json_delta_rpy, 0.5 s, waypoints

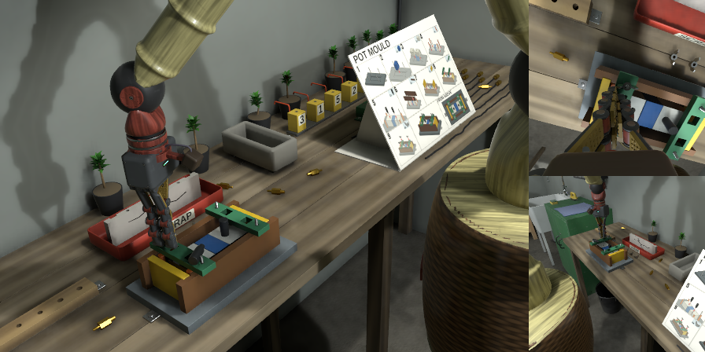R 628 179 116, 0 0 -100, -2 -100 0, 0. Camera 144 901 693, 33 -81 -49, -94 -33 -7

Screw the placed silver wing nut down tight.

{"arm": {"position": {"x": 38.0, "y": -5.4, "z": 10.0}, "rotation": {"roll": 0.1, "pitch": 0.2, "yaw": 0.0}, "grip": 0.20}}
